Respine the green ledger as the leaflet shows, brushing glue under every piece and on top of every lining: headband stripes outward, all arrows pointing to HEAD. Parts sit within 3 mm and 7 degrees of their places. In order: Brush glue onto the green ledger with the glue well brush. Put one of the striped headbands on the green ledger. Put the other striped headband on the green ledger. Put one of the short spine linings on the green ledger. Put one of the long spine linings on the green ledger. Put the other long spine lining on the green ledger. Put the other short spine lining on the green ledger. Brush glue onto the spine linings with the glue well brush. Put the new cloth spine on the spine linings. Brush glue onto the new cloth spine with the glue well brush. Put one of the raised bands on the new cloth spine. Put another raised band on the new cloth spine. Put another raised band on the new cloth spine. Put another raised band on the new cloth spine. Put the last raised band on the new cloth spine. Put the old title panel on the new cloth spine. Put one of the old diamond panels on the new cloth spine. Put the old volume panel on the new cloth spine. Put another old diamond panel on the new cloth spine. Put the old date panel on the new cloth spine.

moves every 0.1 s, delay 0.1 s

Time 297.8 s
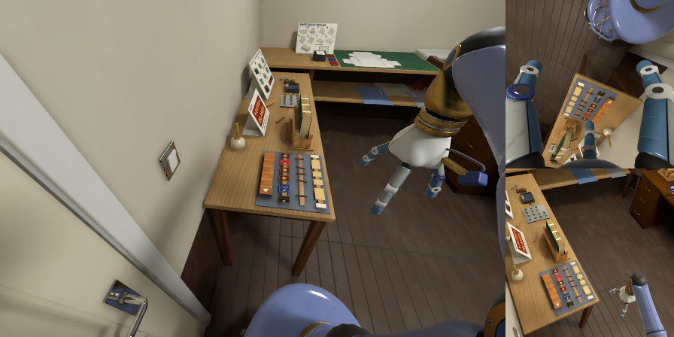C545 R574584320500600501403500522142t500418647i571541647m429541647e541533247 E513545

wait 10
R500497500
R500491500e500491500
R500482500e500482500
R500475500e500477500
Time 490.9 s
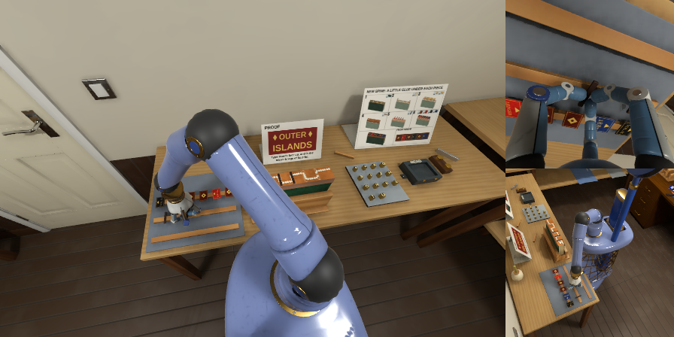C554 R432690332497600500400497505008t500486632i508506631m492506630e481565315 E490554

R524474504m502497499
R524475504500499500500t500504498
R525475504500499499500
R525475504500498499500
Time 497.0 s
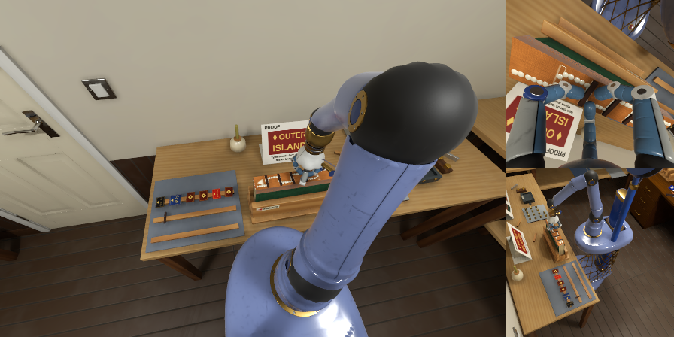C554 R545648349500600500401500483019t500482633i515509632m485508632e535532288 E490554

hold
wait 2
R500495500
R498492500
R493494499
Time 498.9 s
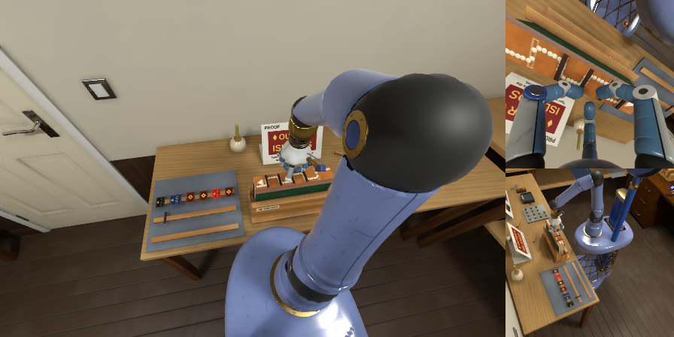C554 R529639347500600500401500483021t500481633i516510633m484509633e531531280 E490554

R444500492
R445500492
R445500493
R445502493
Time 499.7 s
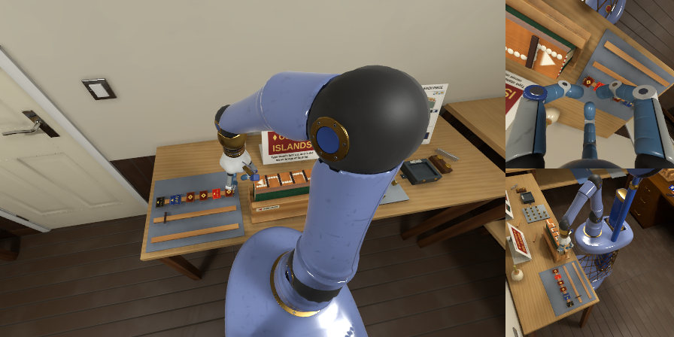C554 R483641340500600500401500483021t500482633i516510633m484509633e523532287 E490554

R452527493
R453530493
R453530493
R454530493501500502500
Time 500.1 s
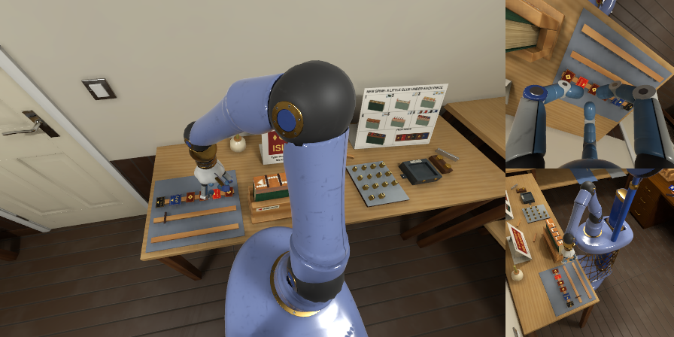C554 R463652337499600499401499483021t500482633i516510633m484509633e514538300 E490554

R454530493
R454530493
R453531494
R453531494
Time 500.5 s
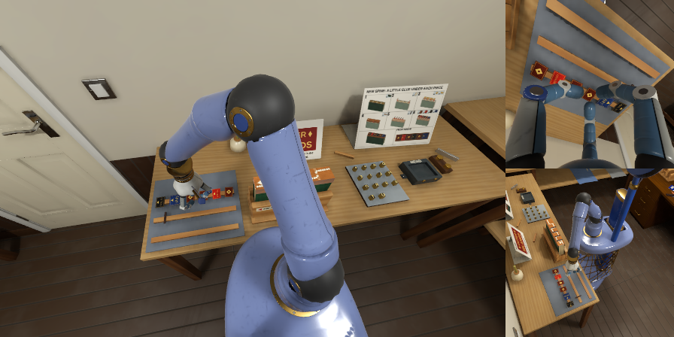C554 R444664334498600499401498483021t500482633i516510633m484509633e499547309 E490554

R453531494
R454530494
R454530494
R457530494
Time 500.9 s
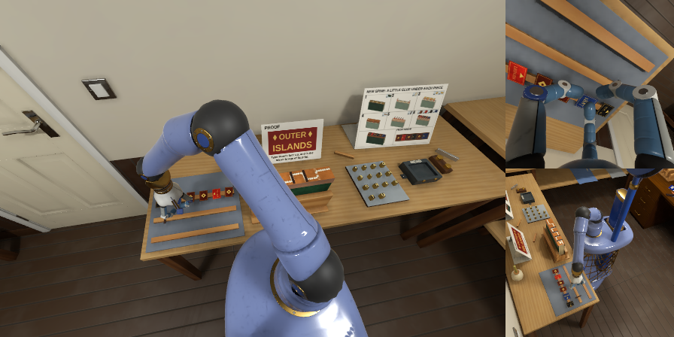C554 R424676332498600499401498483021t500482633i516510633m484509633e483561313 E490554

R461529495500501502500
R474525497
R488520499
R497512500501500501500
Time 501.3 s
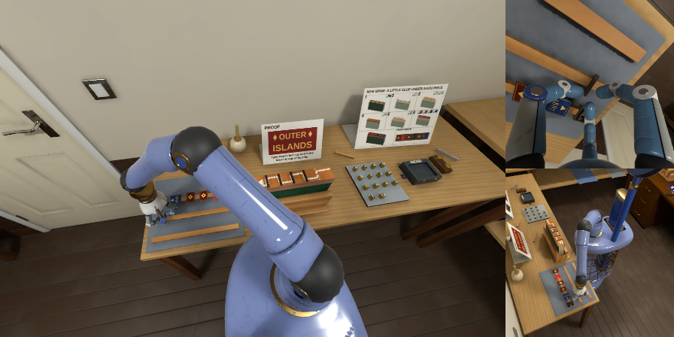C554 R409688329497600499401497484021t500482633i516510633m484509633e472575313 E490554

hold
hold
hold
hold
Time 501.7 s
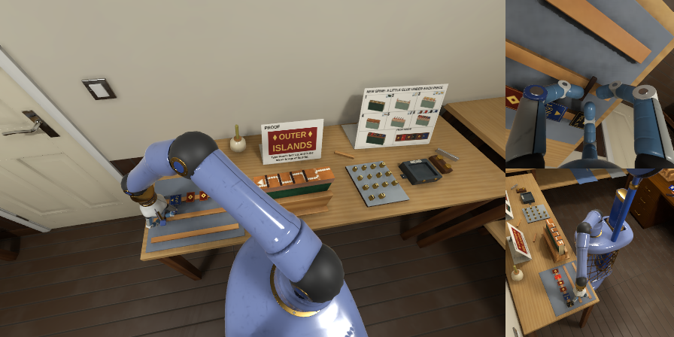C554 R408691329497600499401497484021t500482633i516510633m484509633e470577313 E490554

hold
R499504501
R499508501
R499510500
R500509500
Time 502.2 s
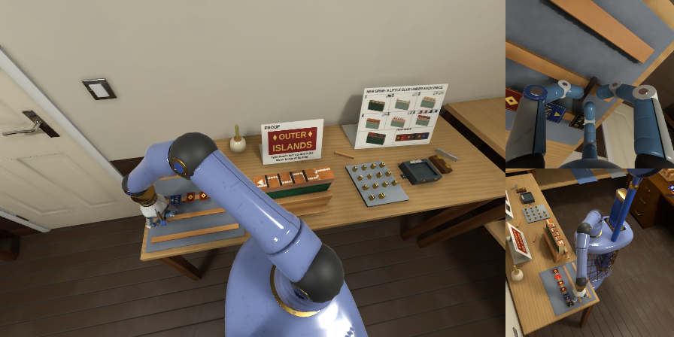C554 R407692330497600499401497484021t500482633i516510633m484509633e470578313 E490554

R500505500
hold
hold
Rt500504500i496497500m504498500
hold
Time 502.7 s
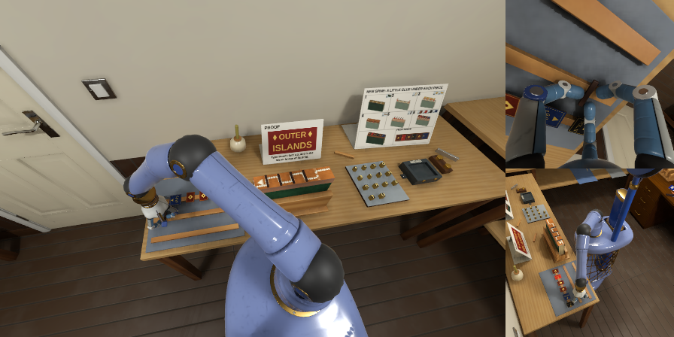C554 R407695330497600499401497484019t500483632i515509633m485509633e469579314 E490554

Rt500504500i496497500m505497500
Rt500499500i499499499m502499499
Rt500501499i497498497m503498497
Rt500502499i496498497m504498497
R500497500
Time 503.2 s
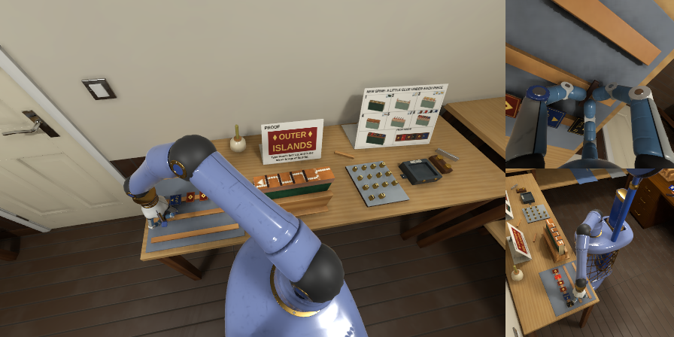C554 R407695330497600499401497484011t500486631i511507631m489507632e469580314 E490554

R500489500i498498499m502498499
R506482501
R516478502t500503499i498498499m502498499
R524478504
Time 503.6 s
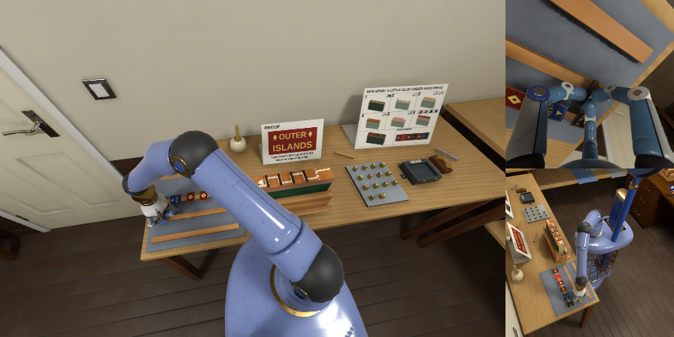C554 R409690330496600500401496484008t500486632i509506631m491506631e470576313 E490554

R528479504
R530480504t500504498i498497498m502497498
R530480504i498497498
R529480505i497497498m503497498
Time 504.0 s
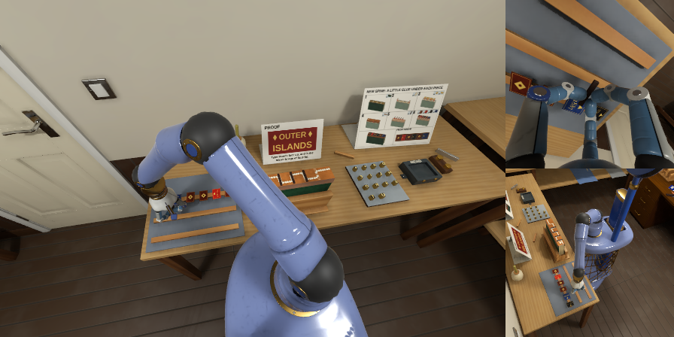C554 R421681331496600500401496484007t500486632i508506631m492506631e479565313 E490554

R529480505
R530480504
R530480504
R529480505
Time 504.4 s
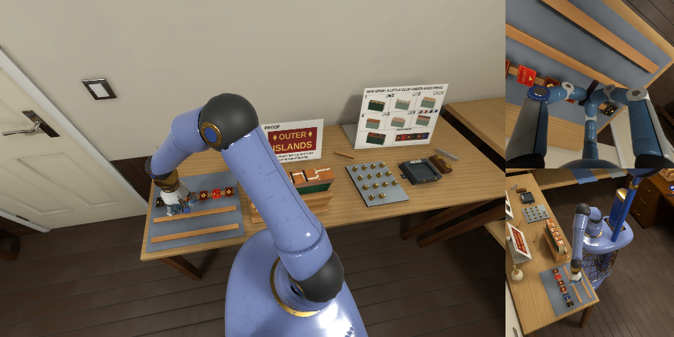C554 R433673333496600500401496484006t500486632i507506631m493506631e489556312 E490554

R529481505
R530481504
R530480504
R529480504
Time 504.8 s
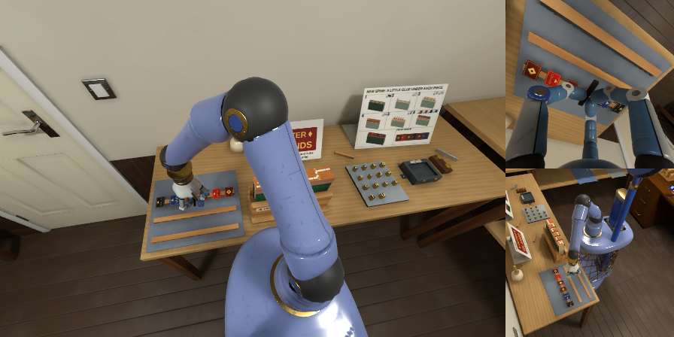C554 R445665335496600500401496484006t500486632i507506631m493506631e500548310 E490554

R529481505
R529481505499500498500
R530480505
R529480504500500499500
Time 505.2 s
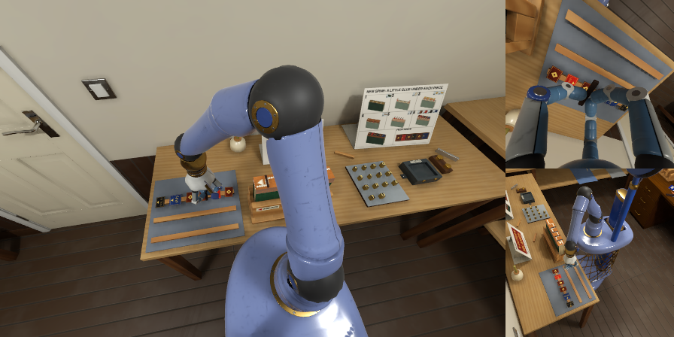C554 R458657337497600500401497484006t500486632i507506631m493506631e509541305 E490554

R530480504
R529481504
R529481505
R530482505
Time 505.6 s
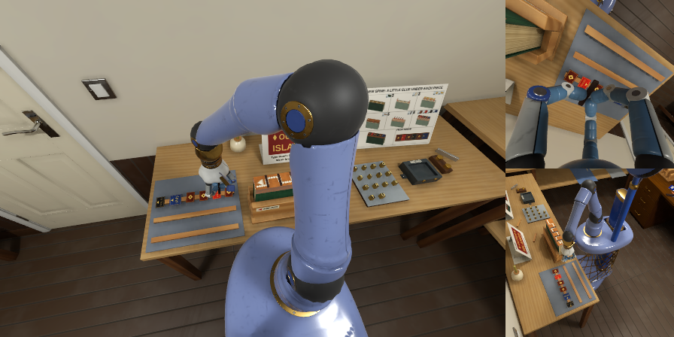C554 R470649338497600500401497484006t500486632i507506631m493506631e518536297 E490554

R531483505
R532485505
R533487505
R534491505
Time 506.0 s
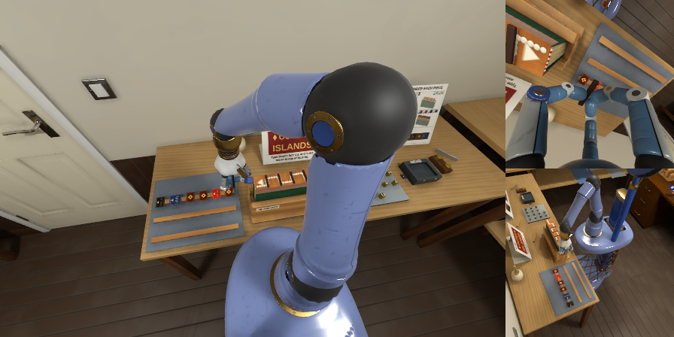C554 R483642340497600500401497484006t500486632i507506631m493506631e524533288 E490554

R534494505
R535496506
R535498505
R535499505500500499500
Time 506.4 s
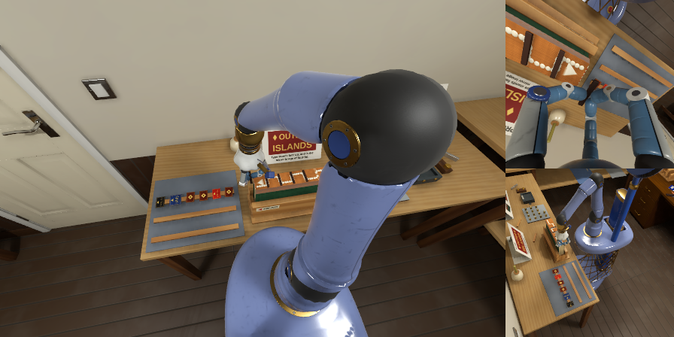C554 R498640343497600500401498484006t500486632i507506631m493506631e527531282 E490554

R535500505
R535500505
R536500506
R535500506
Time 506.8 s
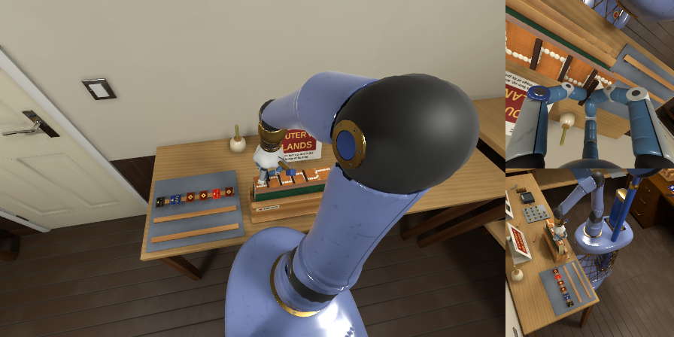C554 R512640345498600500401498484006t500486632i507506631m493506631e529531280 E490554

R535500505
R535500505500500498500
R536500505
R535500506
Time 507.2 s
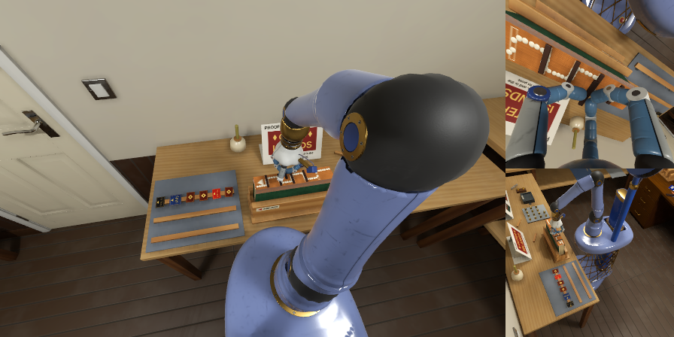C554 R527640347499600500401499484006t500486632i507506631m493506631e531531280 E490554

R535500505
R535500505
R535499505
R535500506
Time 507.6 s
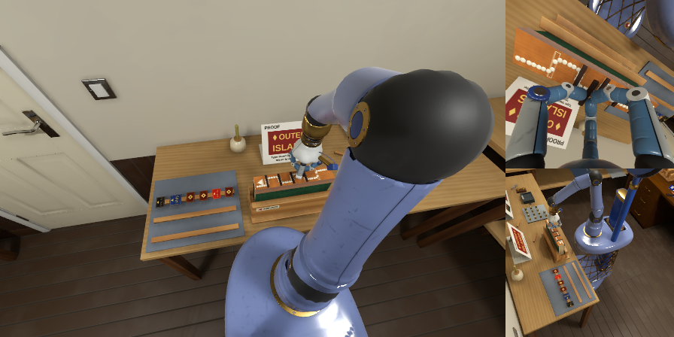C554 R544639349499600500401499484006t500486632i507506631m493506631e534531283 E490554

R535501505
R529505504
R518512502
R508512502
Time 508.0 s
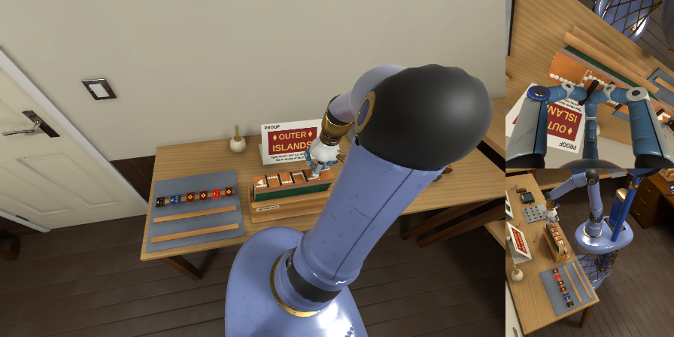C554 R555641351499600499401499484006t500486632i507506631m493506631e537532286 E490554

R503507501
hold
hold
hold
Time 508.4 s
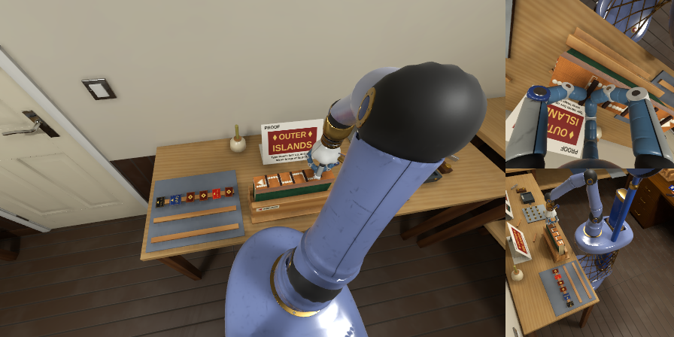C554 R556644351500600500401500484006t500486632i507506631m493506631e538533289 E490554

R500503500
R499506500
R499508500
R500507500
R500504500
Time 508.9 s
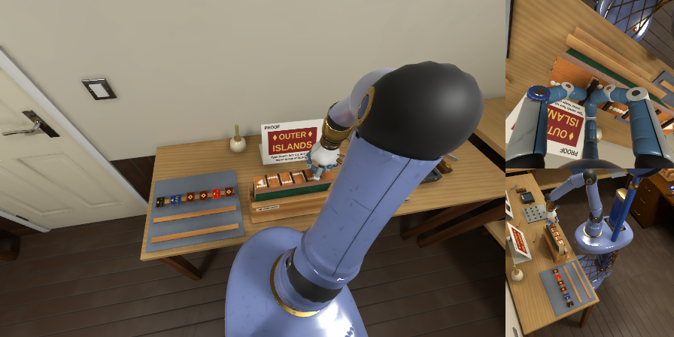C554 R556646351500600500401500484006t500486632i507506631m493506631e539533290 E490554

hold
hold
R500500500
hold
R500502500
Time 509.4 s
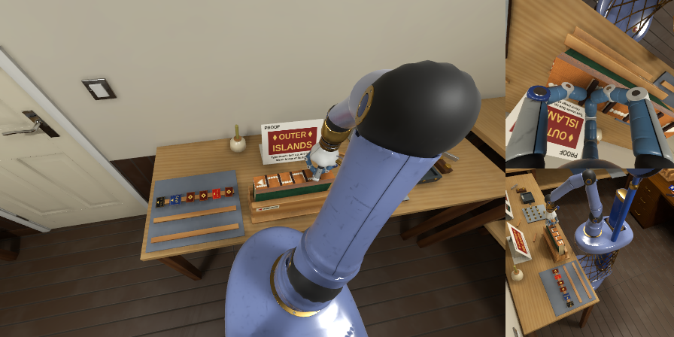C554 R556647351500600500401500484006t500486632i507506631m493506631e539533291 E490554

R500503500
hold
hold
hold
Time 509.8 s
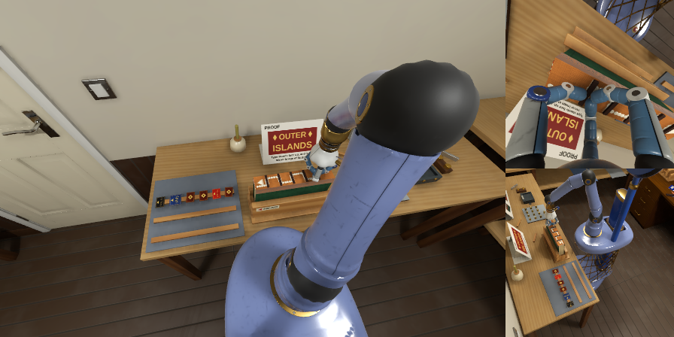C554 R556648351500600500401500484007t500486632i507507631m493506631e539534291 E490554

Rt500502499i499499499m501499499
Rt500500499i499500500m501500500
Rt500499500i501501500m499501500
Rt500498500i502501500m498501500
Rt500497500i503501500m497501500
Rt500497500i503502500m497502500
Ri505502501m495502501
Ri505502501m495502501
Ri504501501m496501501
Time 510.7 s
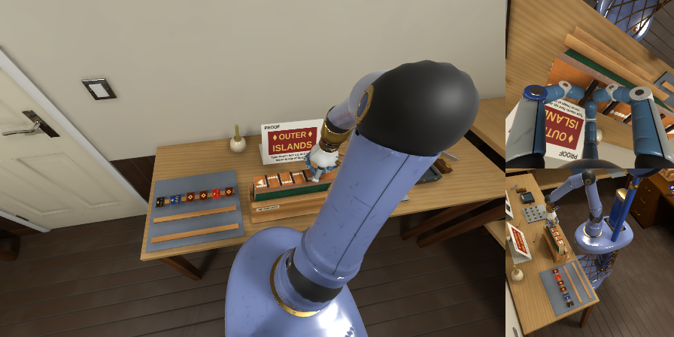C554 R556648351500600500401500484015t500482632i511508631m489508631e539534291 E490554

Ri503500501m497500501
hold
hold
R496496498
R492494497
